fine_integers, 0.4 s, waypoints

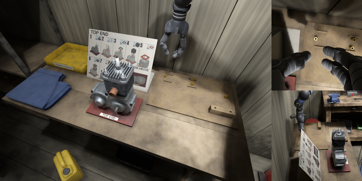R 823 -38 197, -1 0 -100, -5 -100 0, 23, tips 0 -24 177, 15 22 178, -15 22 178. Base. Camera 135 13 606, 66 15 -74, 21 -98 0
82283,-3841,19738,-31362,753,100,2314,0,-2357,17655,1517,2226,17781,-1517,2188,17834,0,0,0

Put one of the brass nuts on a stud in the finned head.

82148,-3866,6732,-31341,749,19,2381,0,-2394,17684,1517,2249,17817,-1517,2238,17848,0,19,1
